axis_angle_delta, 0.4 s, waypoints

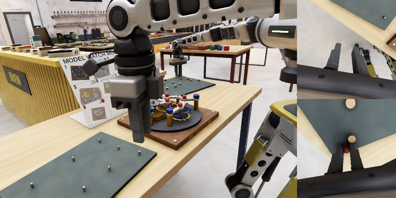R 306 -719 25, 0 0 -100, 93 36 0, 15. L 528 264 167, 0 0 -100, -40 -92 0, 24. Base. Camera 506 600 363, 1 -93 -36, -100 1 -7

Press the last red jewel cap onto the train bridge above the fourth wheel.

right position: 0.1 0.1 1.9; rotation: 0.09 0.47 0.88 0.3; gripper: 0.0
left position: 0.0 0.0 0.0
base: 0.0 0.0 0.0
